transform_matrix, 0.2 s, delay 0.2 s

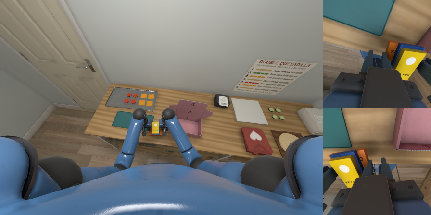R 409 -24 131, 0 7 -100, 0 -100 -7, 24. L 410 114 132, 0 -6 -100, 0 -100 6, 24. Base. Head 0 57. Camera 100 0 909, 54 0 -84, 0 -100 0
right matrix: 1.000 -0.002 -0.004 0.409 -0.002 -0.998 0.067 -0.024 -0.004 -0.067 -0.998 0.131; gripper: 0.024
left matrix: 1.000 0.000 0.002 0.410 0.000 -0.998 -0.063 0.114 0.002 0.063 -0.998 0.132; gripper: 0.024
base: 0.000 0.000 0.000
head: -0.002 0.996

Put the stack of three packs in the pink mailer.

right matrix: 1.000 0.000 -0.002 0.410 0.000 -0.997 0.081 -0.021 -0.002 -0.081 -0.997 0.132; gripper: 0.027
left matrix: 1.000 -0.003 0.004 0.410 -0.003 -0.997 -0.076 0.111 0.004 0.076 -0.997 0.132; gripper: 0.027
base: -0.005 -0.018 -0.014
